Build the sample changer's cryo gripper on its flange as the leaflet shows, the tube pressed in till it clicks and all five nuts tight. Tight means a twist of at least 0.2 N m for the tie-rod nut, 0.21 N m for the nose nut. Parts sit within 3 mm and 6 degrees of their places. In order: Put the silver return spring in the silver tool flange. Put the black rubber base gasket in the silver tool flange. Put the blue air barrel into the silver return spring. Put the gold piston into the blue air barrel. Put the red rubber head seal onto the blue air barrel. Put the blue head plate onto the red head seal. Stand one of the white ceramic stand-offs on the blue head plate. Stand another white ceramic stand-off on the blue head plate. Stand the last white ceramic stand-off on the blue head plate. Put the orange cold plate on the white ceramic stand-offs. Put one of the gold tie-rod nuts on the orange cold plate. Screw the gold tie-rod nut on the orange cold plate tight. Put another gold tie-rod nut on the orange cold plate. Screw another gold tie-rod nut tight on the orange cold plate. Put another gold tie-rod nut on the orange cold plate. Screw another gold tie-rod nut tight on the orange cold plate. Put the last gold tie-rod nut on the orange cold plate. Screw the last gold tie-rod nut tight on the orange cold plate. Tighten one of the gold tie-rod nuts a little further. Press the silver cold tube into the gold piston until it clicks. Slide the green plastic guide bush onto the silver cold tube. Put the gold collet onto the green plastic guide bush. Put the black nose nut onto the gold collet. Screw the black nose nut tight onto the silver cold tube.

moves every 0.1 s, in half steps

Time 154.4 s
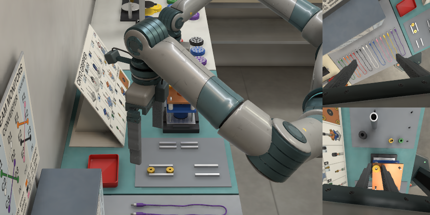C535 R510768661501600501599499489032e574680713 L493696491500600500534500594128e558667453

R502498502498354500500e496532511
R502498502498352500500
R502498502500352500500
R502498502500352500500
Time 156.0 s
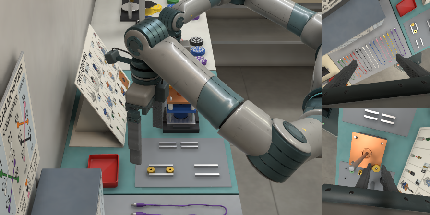C535 R510768661501600500402501481032e573696718 L493696491500600500534500594128e559668453

R502498502498352500500
R502498502500354500500e496514499
R502498502500354500500
R502498502500352500500
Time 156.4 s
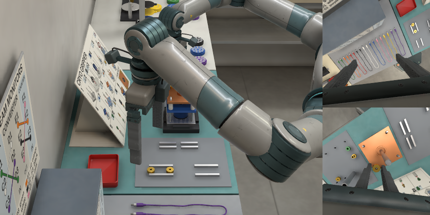C535 R510768661500600500439500420032e572698719 L493696491500600500534500594128e559667453

R502498500500352500500
R502498502500352500500e495510497
R502500502500360500500
R504498501500398500500
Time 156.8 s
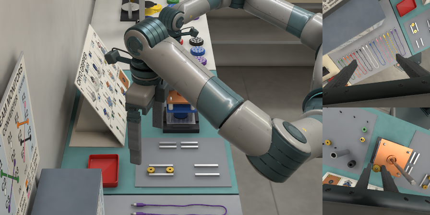C535 R510768661501600500528500404032e572700719 L493696491500600500534500594128e559668453

hold
hold
hold
hold
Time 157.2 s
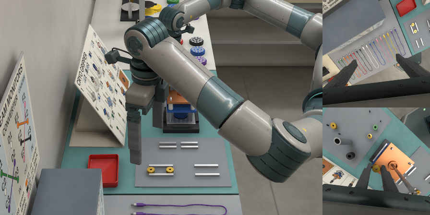C535 R510768661501600500551500414032e572701719 L493696491500600500534500594128e559668453

hold
R502500500500500500480
hold
hold
hold
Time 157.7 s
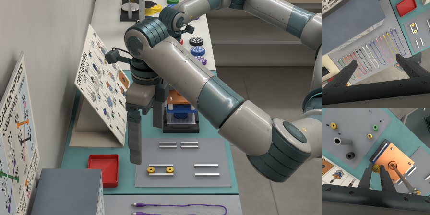C535 R510768661501600500551500414024e572701719 L493696491500600500534500594128e558668453

R502498502500516500500
R502498502500544500500
R502498502500580500500
R502500502500610500500
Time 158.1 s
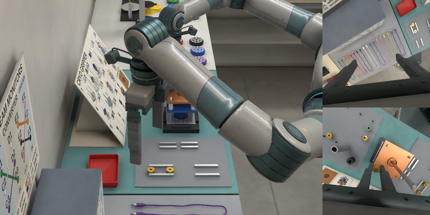C535 R510768661501600500525500403024e572701719 L493696491500600500534500594128e558668453

R502500502500630500500e497488495
R502500502500638502500
R500500502500642502500
R500500502500644502500
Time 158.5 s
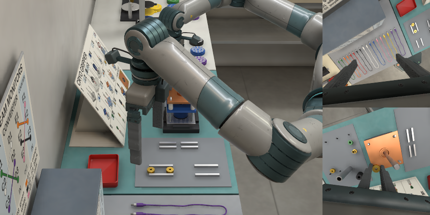C535 R510768661500600500450500413024e572699719 L493696491500600500534500594128e559667453

R500500502500644500500
R502500502500644500500e499482494
R502500502500644500500
R502500502502644500500
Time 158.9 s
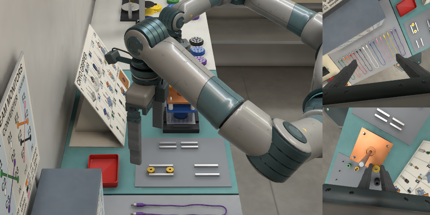C535 R510768661500600500403500477024e573696718 L493696491500600500534500594128e558667453

R503500503502644500500
R503500503502644500500
R503500503500644500500
R503500503500644500500e498480492
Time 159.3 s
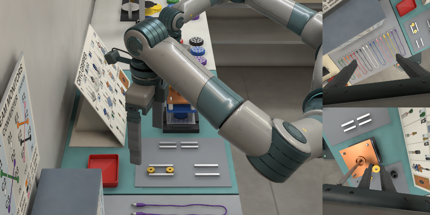C535 R510768661500600500417500555024e573694718 L493696491500600500534500594128e558667453

R503500503500644500500
R505500503502644500500
R505500503502644500500
R504500501502644500500
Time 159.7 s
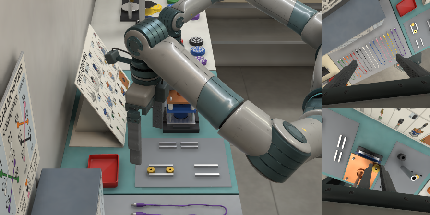C535 R509768661500600500483500599024e573690717 L493696491500600500534500594128e558668453

R504500501502620500500
R504500501502576500500
hold
hold
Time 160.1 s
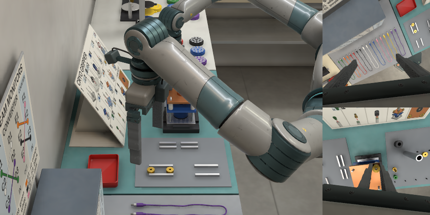C535 R509768661500600500525500597024e573689717 L493696491500600500534500594128e558668453

hold
hold
R504500501500500500510
hold
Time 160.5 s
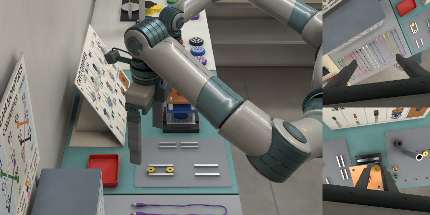C535 R510768661500600500526500597034e573688717 L493696491500600500534500594128e559668453

hold
hold
R502494502
R502480502e499486494
R503464503500498500500
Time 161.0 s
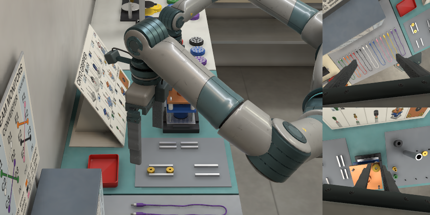C535 R510767661500600500526500597034e573688717 L493696491500600500534500594128e559668453

R503448514500488500500
R502442528500478500500
R502456545500466500500
R504476554500460500500
